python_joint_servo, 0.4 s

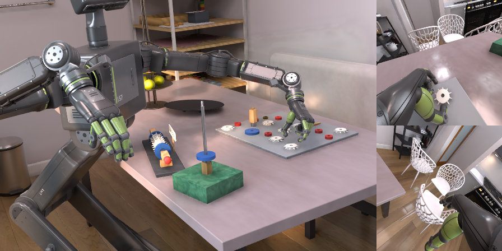R joints 94 112 -66 130 -96 84 -142, 299 -462 267, 0 0 -100, 94 -35 -1, 96, tips 15 -12 123, 21 106 124, 4 106 125, -13 107 122, -28 104 102. L joints 74 43 -86 50 130 -61 -40, 582 262 42, -28 -33 -90, -77 63 1, 37, tips 15 -11 112, 15 -82 113, 6 -44 74, -10 -40 66, -21 -39 60. Torso joints 338. Base. Camera 816 -1284 604, -35 89 -30, 93 35 -8
right.servo_j([1.643, 1.950, -1.146, 2.269, -1.672, 1.461, -2.471])
right.gripper.move(0.096)
right.move_thumb(0.015, -0.012, 0.123)
right.move_index(0.021, 0.106, 0.124)
right.move_middle(0.004, 0.106, 0.125)
right.move_ring(-0.013, 0.107, 0.122)
right.move_little(-0.028, 0.104, 0.102)
left.servo_j([1.296, 0.744, -1.509, 0.869, 2.261, -1.071, -0.696])
left.gripper.move(0.037)
left.move_thumb(0.015, -0.011, 0.112)
left.move_index(0.015, -0.082, 0.113)
left.move_middle(0.006, -0.044, 0.074)
left.move_ring(-0.010, -0.040, 0.066)
left.move_little(-0.021, -0.039, 0.060)
torso.move(0.338)
base.move(0.000, 0.000, 0.000)

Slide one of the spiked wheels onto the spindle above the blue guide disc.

left.servo_j([1.243, 0.728, -1.492, 0.852, 2.259, -1.042, -0.728])
left.gripper.move(0.036)
left.move_index(0.015, -0.083, 0.113)
